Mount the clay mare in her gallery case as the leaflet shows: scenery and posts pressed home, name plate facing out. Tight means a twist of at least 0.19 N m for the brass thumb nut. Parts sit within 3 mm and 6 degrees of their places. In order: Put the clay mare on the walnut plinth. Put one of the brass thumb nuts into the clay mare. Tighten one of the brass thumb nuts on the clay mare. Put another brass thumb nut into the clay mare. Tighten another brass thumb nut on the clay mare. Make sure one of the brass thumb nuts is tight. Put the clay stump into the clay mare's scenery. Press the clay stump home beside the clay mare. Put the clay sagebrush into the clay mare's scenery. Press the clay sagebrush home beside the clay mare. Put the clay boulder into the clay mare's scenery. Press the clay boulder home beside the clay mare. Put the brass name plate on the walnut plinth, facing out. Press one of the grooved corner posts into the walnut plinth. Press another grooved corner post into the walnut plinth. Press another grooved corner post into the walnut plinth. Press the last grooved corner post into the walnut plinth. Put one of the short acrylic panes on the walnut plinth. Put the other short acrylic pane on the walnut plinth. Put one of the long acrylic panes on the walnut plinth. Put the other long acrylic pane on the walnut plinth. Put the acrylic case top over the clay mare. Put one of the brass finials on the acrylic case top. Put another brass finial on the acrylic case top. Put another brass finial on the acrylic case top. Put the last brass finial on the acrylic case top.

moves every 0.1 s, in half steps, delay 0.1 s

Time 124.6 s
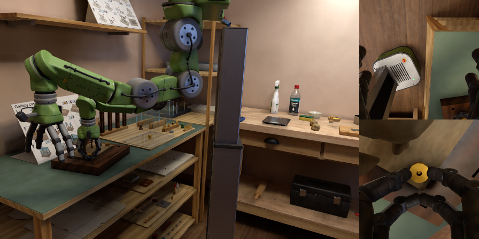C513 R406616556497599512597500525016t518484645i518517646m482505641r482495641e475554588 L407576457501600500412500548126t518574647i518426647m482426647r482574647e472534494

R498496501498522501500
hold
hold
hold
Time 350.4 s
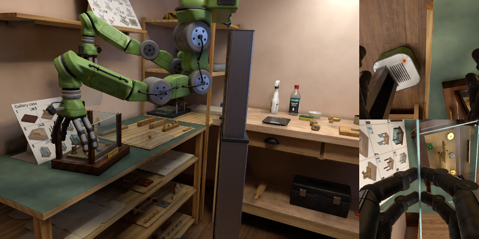C513 R389531605494600499591505458000t518494645i518507646m482507646r482494646e465499621 L417576480500600500413500549126t518574647i518426647m482426647r482574647e482535516

R461512426501480493500
R469514446501486497500
R479512468500490500500
R487508482
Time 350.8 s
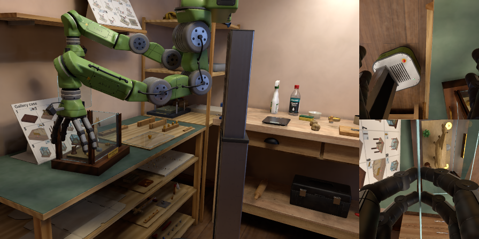C513 R381534590501600501596499472000t518494645i518507646m482507646r482494646e453492611 L417576480501600500413500549126t518574647i518426647m482426647r482574647e483535516

hold
R501500502
R502500504499500503500
hold
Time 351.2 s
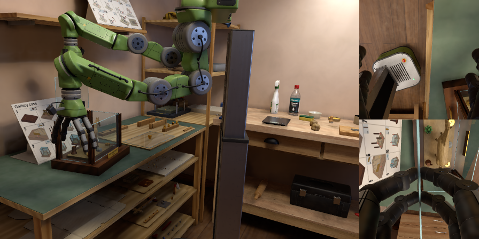C513 R380535588501600501596500473000t518494645i518507646m482507646r482494646e451492609 L417576480501600500413500549126t518574647i518426647m482426647r482574647e483535516

hold
hold
hold
R506496504
R508498507
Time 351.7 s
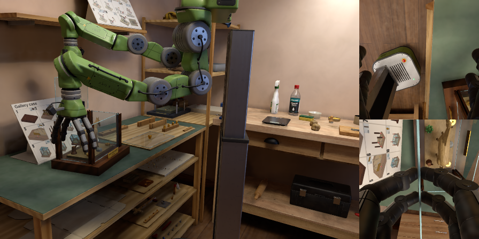C513 R379535588500600501596500473000t518494645i518507646m482507646r482494646e451493609 L417576480501600500413500549126t518574647i518426647m482426647r482574647e483535516

hold
hold
hold
R504498503
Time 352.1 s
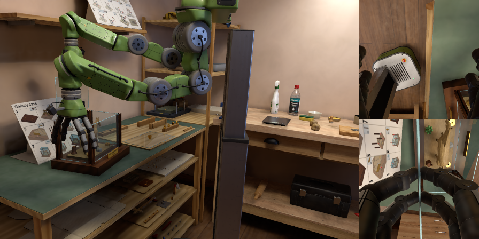C513 R380535589500600500596500473000t518494645i518507646m482507646r482494646e452493610 L417576480501600500413500549126t518574647i518426647m482426647r482574647e483535516

R504502504497498499500
R507506505494498501500
R507510505
R504510504
R504510503
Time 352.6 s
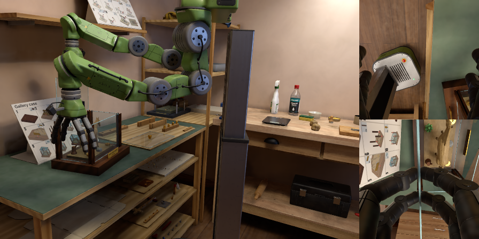C513 R380537589500600498597499474000t518494645i518507646m482507646r482494646e452496611 L417576480501600500413500549126t518574647i518426647m482426647r482574647e482535516

R504508503
R505510502
R505510502t500519489i500471481m500470481r500527483
R505510502
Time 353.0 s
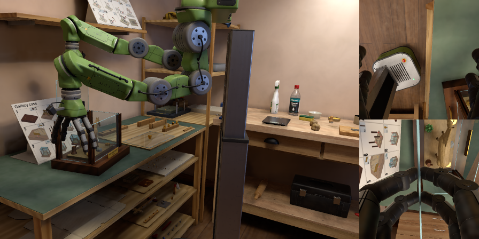C513 R380540589500600498597499474000t518494645i518507646m482507646r482494646e452498611 L417576480501600500413500549126t518574647i518426647m482426647r482574647e482535516

R504508503
R504508504
R504506504
R505504506
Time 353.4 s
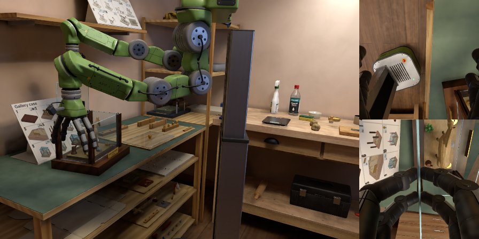C513 R380542589500600498597499474000t518494645i518507645m482507646r482494646e452499611 L417576480501600500413500549126t518574647i518426647m482426647r482574647e482535516

R505504506
R504506504
R503506501502500499500
R504506498504500498500
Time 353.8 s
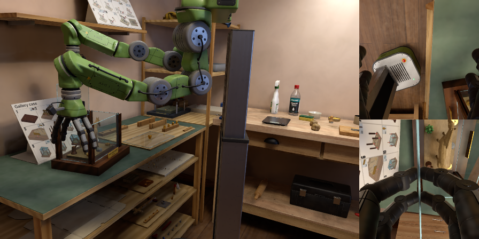C513 R380543590500600498596499474000t518494645i518507645m482507646r482494646e453501611 L417576480501600500413500549126t518574647i518426647m482426647r482574647e482535516

R503506496
R503508496
R504508498
R503506501501500502500
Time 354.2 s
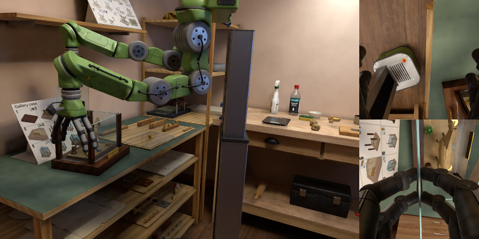C513 R380545589501600500596499474000t518494645i518507645m482507646r482494646e452501610 L417576480501600500413500549126t518574647i518426647m482426647r482574647e482535516

hold
hold
hold
R505514502
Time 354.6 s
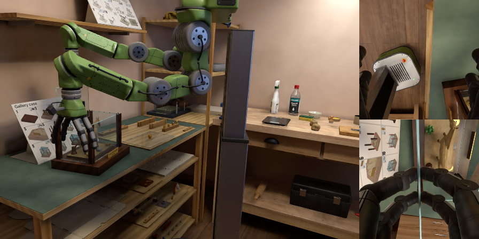C513 R380547588500600500596500474000t518494645i518507645m482507646r482494646e452502610 L417576480501600500413500549126t518574647i518426647m482426647r482574647e482535516

R505532502
R505552502
R504562503500500500500
R504572503
